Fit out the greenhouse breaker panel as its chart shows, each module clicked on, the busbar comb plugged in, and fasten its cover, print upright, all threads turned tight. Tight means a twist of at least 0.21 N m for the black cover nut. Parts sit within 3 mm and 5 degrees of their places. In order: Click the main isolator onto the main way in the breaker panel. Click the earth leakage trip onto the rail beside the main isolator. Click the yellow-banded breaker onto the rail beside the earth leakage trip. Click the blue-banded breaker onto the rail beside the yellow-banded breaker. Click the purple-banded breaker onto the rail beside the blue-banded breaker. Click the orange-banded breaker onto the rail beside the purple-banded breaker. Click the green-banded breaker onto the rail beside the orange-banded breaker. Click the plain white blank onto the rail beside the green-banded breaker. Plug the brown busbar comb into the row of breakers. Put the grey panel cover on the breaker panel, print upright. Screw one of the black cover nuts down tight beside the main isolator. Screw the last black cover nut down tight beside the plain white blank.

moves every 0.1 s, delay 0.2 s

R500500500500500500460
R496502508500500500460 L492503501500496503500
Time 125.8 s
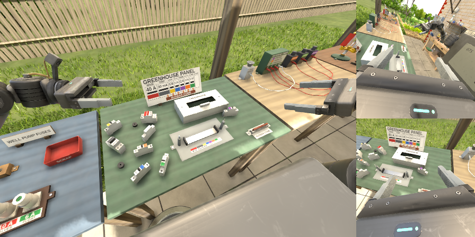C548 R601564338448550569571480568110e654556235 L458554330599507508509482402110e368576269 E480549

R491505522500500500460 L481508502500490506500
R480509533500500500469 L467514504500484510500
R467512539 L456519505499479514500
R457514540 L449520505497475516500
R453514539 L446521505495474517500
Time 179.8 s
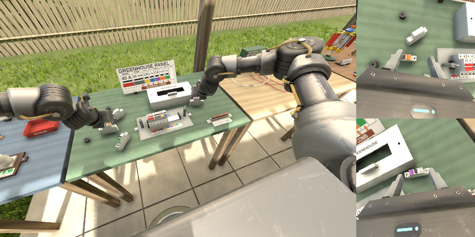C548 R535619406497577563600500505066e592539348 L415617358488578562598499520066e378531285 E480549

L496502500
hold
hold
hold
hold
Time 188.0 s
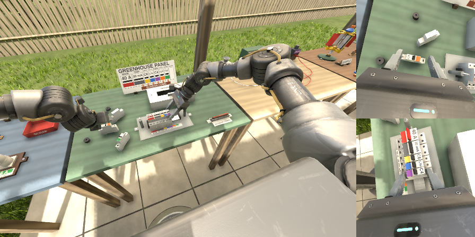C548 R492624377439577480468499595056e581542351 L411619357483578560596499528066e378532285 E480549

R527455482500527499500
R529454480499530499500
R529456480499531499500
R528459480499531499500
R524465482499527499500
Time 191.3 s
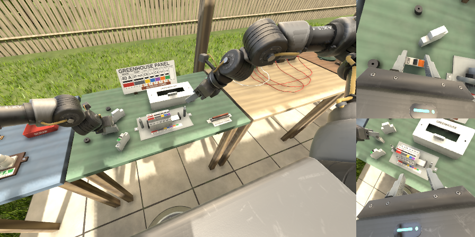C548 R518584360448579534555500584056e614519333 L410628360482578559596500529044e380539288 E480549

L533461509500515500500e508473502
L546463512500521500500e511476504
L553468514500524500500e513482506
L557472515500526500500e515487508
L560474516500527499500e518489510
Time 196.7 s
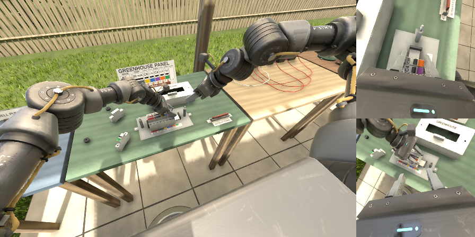C548 R517583360448579534555500584056e614518333 L498628380559577522534501406056e430550309 E480549

hold
L500500500500500500500
hold
L500500500
R497501499500500500510 L499497500
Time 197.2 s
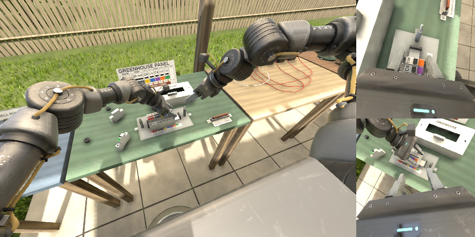C548 R518584360448579534555500584056e614519333 L498628379559577522533501406056e430550309 E480549

R486506495 L495486498
R472511491 L489475496
R457516487e451494524 L478473491
R447520484e437494526 L468477485500499500500
R442523482500499500500e430498524 L456480481500496500500
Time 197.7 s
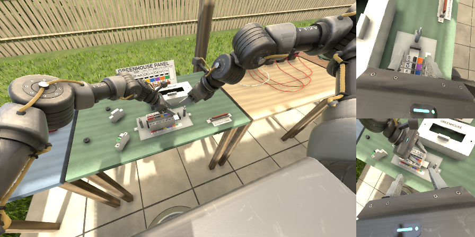C548 R507588357448579534555500584066e601517339 L493620378559578522533501406056e423543308 E480549

R442523481500498500500 L448482478500492499500e443476479
R442523481500496500500 L444484477499487499500
R443523481501495501500 L444486476499483499500
R443524481501493501500 L444488476500481500500
R443525481500492501500e444522503 L443489477500480500500
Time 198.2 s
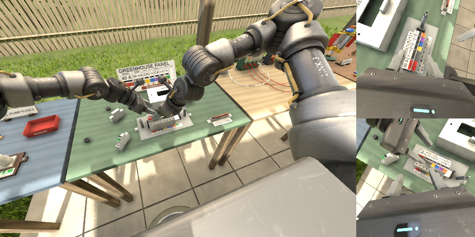C548 R476600348447579531550500586066e565520350 L467611367555577533550501414056e394532297 E480549

R444525482500491501500 L442490477499479500500
R448523483501491501500 L441491477499478499500
R455521485501491501500 L442491477500478499500
R461519488500492501500 L442491476500478500500e468492460
R471516492500494501500 L444493477500479500500e473491461
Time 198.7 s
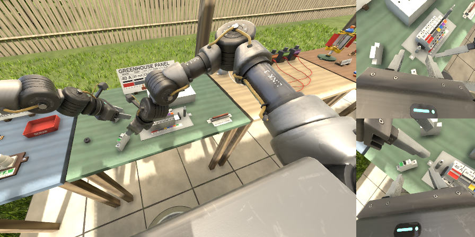C548 R448613339442578523536500593066e539533350 L436605355539576552580500440056e370528276 E480549

R481513496500495500500 L447493478500481500500
R491508498 L453494480500485500500
L460495483499489500500
L469497487499494500500
L478498491500497501500
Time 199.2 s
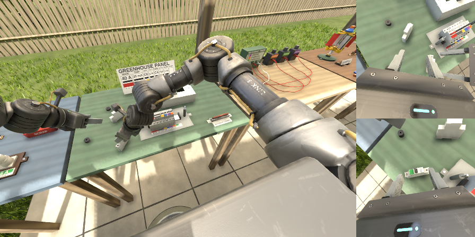C548 R438619336440578519530500596066e532539348 L409602344522576561594500467056e357526257 E480549

L488499495500499501500
hold
hold
hold
hold
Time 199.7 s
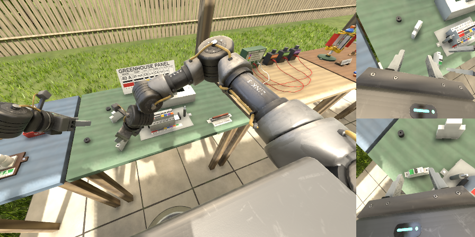C548 R439619336440578519530500596066e532539348 L403601341520576561595500470056e355526251 E480549

R496511501500500501490
R493522502
R492526502
R493521503e492513498
R496513502e495507498 Le500497499
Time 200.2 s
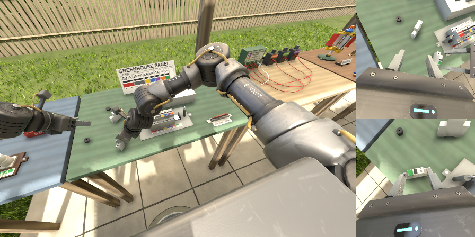C548 R436626337440578518530500596056e530546348 L403601341519577561595500469056e355526251 E480549

hold
hold
R501500500501500500460
R500500500501500500460
R500500500500500500460
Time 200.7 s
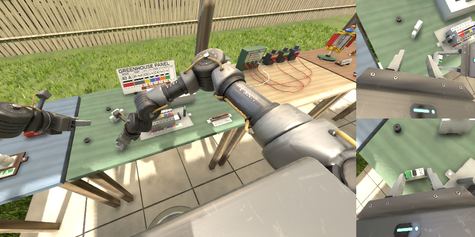C548 R435630338440577519530500596056e529547347 L403601341520576561595500469056e355525252 E480549

R500499500500500500460
R500499500500500500490
R500499500500500500490
R500500500500500500490
hold
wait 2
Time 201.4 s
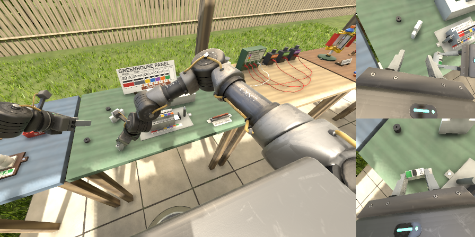C548 R435630338440578519530500596044e529547347 L403601341520576561595500469056e355525252 E480549

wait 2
R502485500
R504470502500499500500
R511460507500497500500
R521460513500494500500
R532462520500492500500
R541468526499490500500
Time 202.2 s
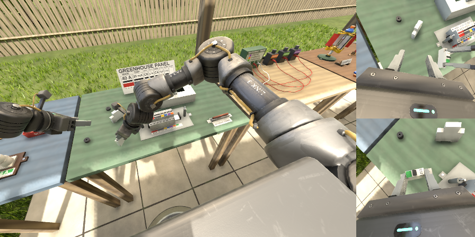C548 R440615341439577517525499597044e537536349 L403601341520576561595500469056e355525252 E480549

R545474529499488500500e558482506
R547479531500487500500
R548484531500487500500
R549488532500487500500
R550492533500487500500
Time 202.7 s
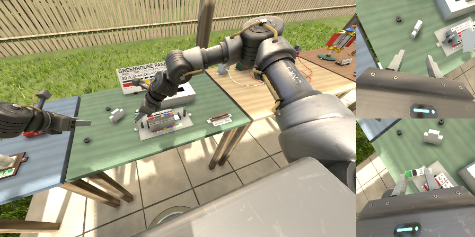C548 R463602355437578503504500600044e566528351 L403601341520576561595500469056e355525252 E480549

R550496532500486500500
R550501532500486500500e530498494
R549506532500487500500e522499495
R545511530500488500500
R539517526500489500500
